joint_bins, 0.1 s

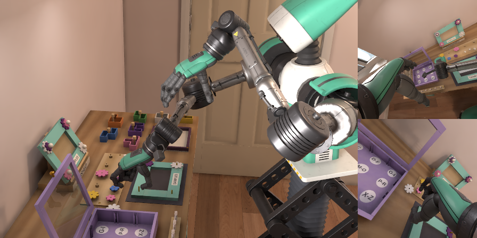R joints 74 9 -79 81 30 -87 79, 565 48 874, 0 -3 -100, 98 -18 1, 32, tips 16 14 110, 16 78 110, 6 44 74, -10 41 66, -21 39 60. L joints 110 49 -63 122 81 -105 68, 419 125 1188, 0 0 -100, -100 0 0, 96, tips 15 12 123, 21 -106 124, 4 -106 125, -13 -107 122, -28 -104 102. Torso joints 252. Camera 616 1190 1617, -15 -90 -41, -99 15 2

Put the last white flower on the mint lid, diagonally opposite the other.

129 126 129 120 130 134 119 82 128 126 130 128 128 130 128 128 128 128 128 128 128 128 128 128 128 128 128 128 128 128 255 128 128 128 128 128 128 128 128 128 128 128 128 128 128 128 128
